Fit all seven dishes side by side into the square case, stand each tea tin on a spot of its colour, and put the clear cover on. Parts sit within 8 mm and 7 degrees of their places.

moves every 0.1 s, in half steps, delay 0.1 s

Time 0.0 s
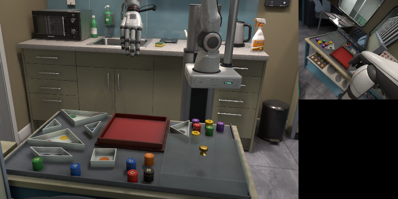C521 R483569615500600500500500400136t521485675i530648677m506649678r482650673l460647646e575476666

hold
R501498499
Ri501500500m501500500r500485502l500497502
Ri503500500m502500500r501441491l502469509
R501500501m503500500r502417458l509424494
Ri502501500r503433425l510416454
Rr502472437l506449436
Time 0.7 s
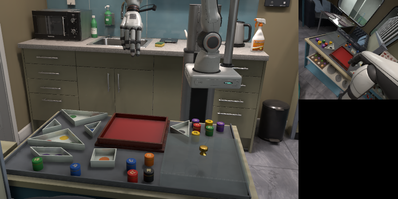C521 R483569615500600500500500400136t521485675i533648677m508649678r484570643l467584648e575476666

Rr501496469l501488453
Rr501500493l500502480
Ri501499500r500500497l501502492
Rt500506502i501494501m500494500
R500498497t500511501i500490500m500488500
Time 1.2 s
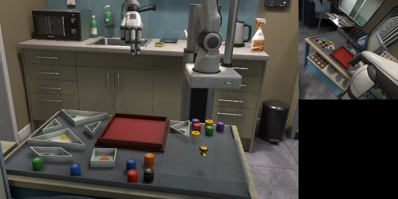C521 R483569615500600500500500400136t521484675i533644678m509649678r486557594l470555585e575476666

R496498493500502500500t500511501i500494499m500488500
R490500490500504500500t500511500i500496498m500488500
R486500485500506500500t500511500i500493499m500488500
R481500480501508501500t500511500i500489500m500488500
R474498472501510501500t500511500i500489500m500488500
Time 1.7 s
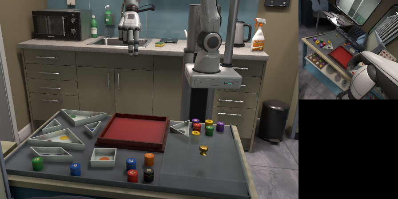C521 R480569613500600500496500400104t522504677i533630678m509628678r486557594l470556585e573476666

R467498468501512501500t500511500i500489500m500488500
R463500464500514500500t500510500i500489500m500488500
R459500459500516500500t500509500i500489500m500488500
R454502455501518501500t500509500i500488500m500488500
R453504454500518503500t500509500i500488500m500488500
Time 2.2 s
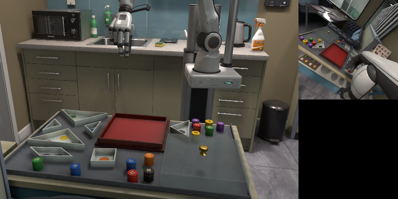C521 R470569603502600502483502401069t522520677i533611678m509608678r486557594l470556585e566478663

R452508455500518503500t500510500i500488500m500488500
R452510455500518503500t500510500i500487500m500488500
R453514454500518503500t500510500i500487500m500488500
R454520455500518503500t500511500i500488500m500495500
R453526454500518503500t500511500i500494500m500495500
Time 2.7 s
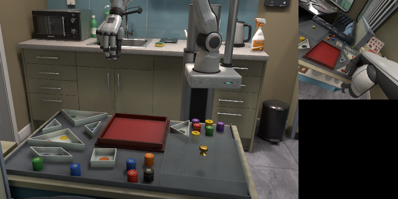C521 R457573590502600503467504406033t522535677i533590678m509589678r486557594l470556585e556481657

R452528455500518503500i500499500m500499500
R452532455500518503500t500507498i500495498m500494498r500500499l500500499
R453534456500518503500t500502500i500498500m500499500r501500500l501500500
R453536454501518501500t500504499i500498499m500499499l501500500
R453534454501518501500t501511497i499496499m500496498r500501497l500500497
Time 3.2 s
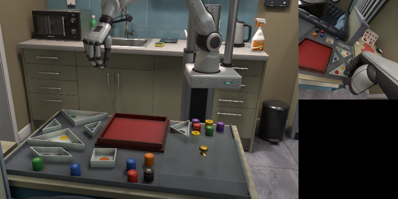C521 R443582577504600504451505413017t522546676i534584678m509584678r486557593l470555584e544488649

R453534456500518503500t499500500i500501500m501500500r499500500l499500500
R453534456500518503500t500504499i500498500m500498500r499500499l500500499
R453536456500518503500t499495502i501503501m500503502r500500502l501500502
R453536454500518503500t500501500i500499500m500499500r500501500l501500500
R454536458500518503500t500497502i500503501m500502501r500500501l500500501
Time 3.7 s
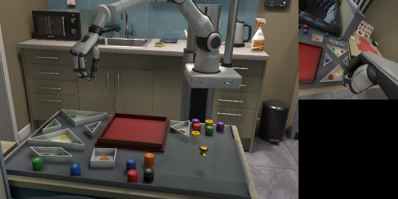C521 R430592565506600505438507422012t522550676i534583678m509584677r486557593l470555584e533500640

R457534461500516503500t500498501r500500501
R460534464500514503500
R464534468500514503500
R468536472500512503500l501500500
R475534477500510503500
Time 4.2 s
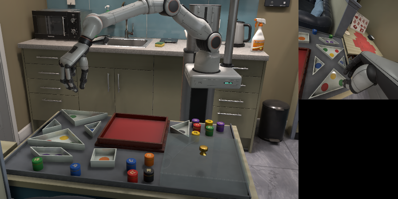C521 R419602554507600505427508432016t521548677i533585678m509585678r486557594l469555585e523515631

R479532481500508503500
R481528483499508501500
R482524484500508500500
R482520484501508501500
R485514487500506503500
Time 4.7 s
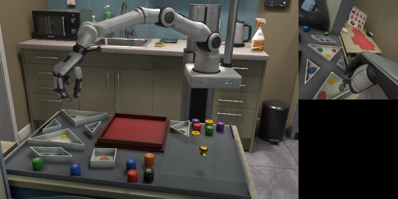C521 R413610549507600505422509438016t521548677i533585678m509585678r486557594l470556585e518528625

R489510491499504501500
R494504494
R497502497
R499498499
hold
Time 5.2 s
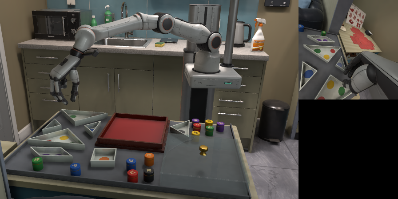C521 R410613546507600505420509440016t521548677i533585678m509585678r486557594l470556585e516536623

R501498501500502500500
hold
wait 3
R503496503
R504494504
hold
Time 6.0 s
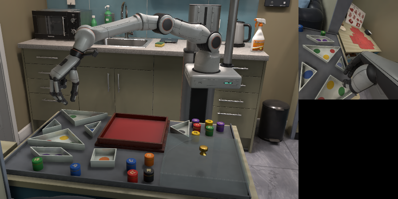C521 R410613546507600505420509441016t521548677i533585678m509585678r486557594l470556585e516536623

hold
hold
R510498502
R521498502
R544496503500498500500
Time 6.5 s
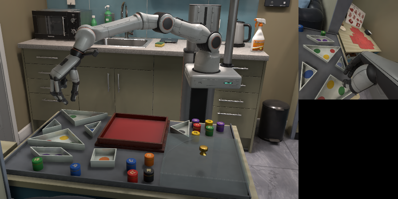C521 R411613546507600505420509441016t521548677i533585678m509585678r486557594l470556585e516534623

R566496506500496500500
R585496508
R597496507500498500500
R612498507500496500500
R624498509501496499500
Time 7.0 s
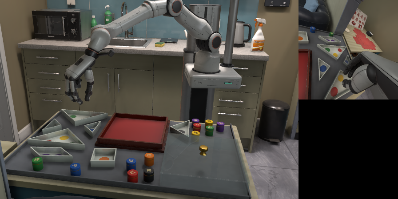C521 R429612547506600504421508439016t521548677i533585678m509585678r486557594l470556585e528512626

R638500509503496497500
R641500509503494497500
R643500511
R643500511502496496500
R641502509502494496500
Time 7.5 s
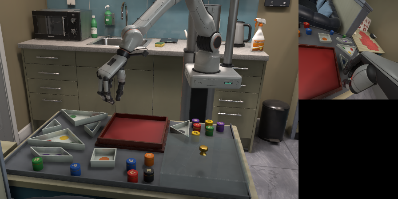C521 R466612550505600504423507436016t521548677i533585678m509585678r486557594l470556585e549492633

R641502509503494497500
R641506509503496497500
R643514508503496497500
R638524509503496497500
R631532508500496497500
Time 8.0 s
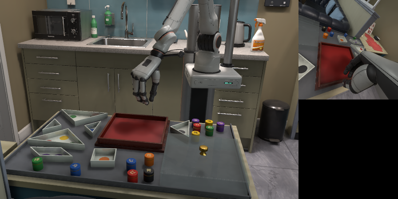C521 R504614552505600505426507433016t521548677i533585678m509585678r486557594l470556585e568482641

R623538507500496497500
R612540507
R597536507503498497500
R568526505501498499500
R538516502500498497500
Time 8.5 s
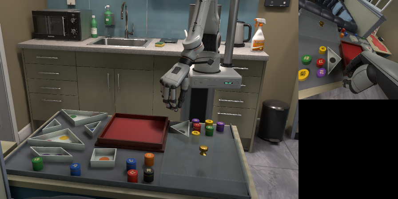C521 R536622554505600505428507431016t521548677i533585678m509585678r486557594l470556585e577479643

R516508502
hold
hold
hold
hold
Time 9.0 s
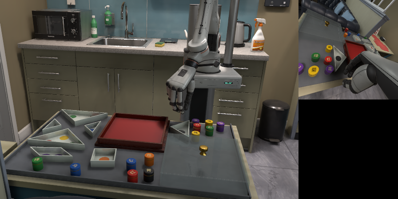C521 R541625555506600506429508430016t521548677i533585678m509585678r486557594l470556585e578480642

hold
hold
R497500500
hold
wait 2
B500498500
